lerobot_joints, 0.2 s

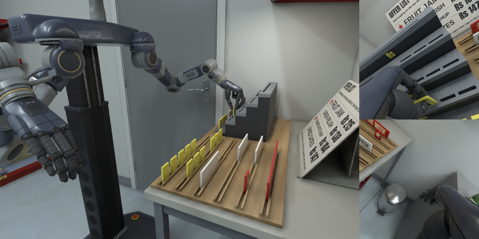R joints 105 45 -52 121 65 -101 -10, 320 -422 176, 0 0 -100, 100 0 0, 96, tips 15 -12 123, 21 106 124, 4 106 125, -13 107 122, -28 104 102. L joints 84 60 -79 108 47 -69 25, 489 375 130, 10 -1 -99, -98 -15 -10, 9, tips 15 -34 125, 24 -55 127, 6 -60 125, -10 -43 56, -22 -42 50. Torso joints 616. Base. Camera 729 -638 378, -46 84 -29, 88 47 -3
{"right_j1.pos": 104.8, "right_j2.pos": 44.8, "right_j3.pos": -52.4, "right_j4.pos": 121.2, "right_j5.pos": 64.8, "right_j6.pos": -101.2, "right_j7.pos": -10.4, "right_grip.pos": 100, "right_thumb_x.pos": 15.0, "right_thumb_y.pos": -12.0, "right_thumb_z.pos": 123.1, "right_index_x.pos": 21.1, "right_index_y.pos": 105.7, "right_index_z.pos": 124.2, "right_middle_x.pos": 4.0, "right_middle_y.pos": 106.3, "right_middle_z.pos": 125.3, "right_ring_x.pos": -12.5, "right_ring_y.pos": 106.7, "right_ring_z.pos": 121.6, "right_little_x.pos": -28.1, "right_little_y.pos": 104.4, "right_little_z.pos": 102.2, "left_j1.pos": 84.4, "left_j2.pos": 59.6, "left_j3.pos": -78.5, "left_j4.pos": 107.7, "left_j5.pos": 46.7, "left_j6.pos": -68.7, "left_j7.pos": 25.0, "left_grip.pos": 9, "left_thumb_x.pos": 14.9, "left_thumb_y.pos": -33.7, "left_thumb_z.pos": 124.9, "left_index_x.pos": 24.4, "left_index_y.pos": -55.2, "left_index_z.pos": 127.1, "left_middle_x.pos": 6.0, "left_middle_y.pos": -59.7, "left_middle_z.pos": 125.2, "left_ring_x.pos": -10.3, "left_ring_y.pos": -42.7, "left_ring_z.pos": 56.1, "left_little_x.pos": -22.0, "left_little_y.pos": -42.0, "left_little_z.pos": 50.5, "t1.pos": 616.3, "forward.pos": 0.0, "left.pos": 0.0, "turn_left.pos": 0.0}

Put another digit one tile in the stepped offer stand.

{"right_j1.pos": 104.8, "right_j2.pos": 44.8, "right_j3.pos": -52.4, "right_j4.pos": 121.2, "right_j5.pos": 64.8, "right_j6.pos": -101.2, "right_j7.pos": -10.4, "right_grip.pos": 100, "right_thumb_x.pos": 14.9, "right_thumb_y.pos": -12.0, "right_thumb_z.pos": 123.1, "right_index_x.pos": 21.1, "right_index_y.pos": 105.6, "right_index_z.pos": 124.3, "right_middle_x.pos": 3.9, "right_middle_y.pos": 106.3, "right_middle_z.pos": 125.3, "right_ring_x.pos": -12.6, "right_ring_y.pos": 106.7, "right_ring_z.pos": 121.6, "right_little_x.pos": -28.2, "right_little_y.pos": 104.3, "right_little_z.pos": 102.2, "left_j1.pos": 84.0, "left_j2.pos": 60.4, "left_j3.pos": -77.0, "left_j4.pos": 109.3, "left_j5.pos": 47.3, "left_j6.pos": -70.1, "left_j7.pos": 26.2, "left_grip.pos": 25, "left_thumb_x.pos": 15.0, "left_thumb_y.pos": -27.9, "left_thumb_z.pos": 124.7, "left_index_x.pos": 24.3, "left_index_y.pos": -66.6, "left_index_z.pos": 126.0, "left_middle_x.pos": 6.0, "left_middle_y.pos": -65.4, "left_middle_z.pos": 125.2, "left_ring_x.pos": -10.3, "left_ring_y.pos": -40.1, "left_ring_z.pos": 60.7, "left_little_x.pos": -21.5, "left_little_y.pos": -40.4, "left_little_z.pos": 55.1, "t1.pos": 616.3, "forward.pos": 0.0, "left.pos": 0.0, "turn_left.pos": 0.0}
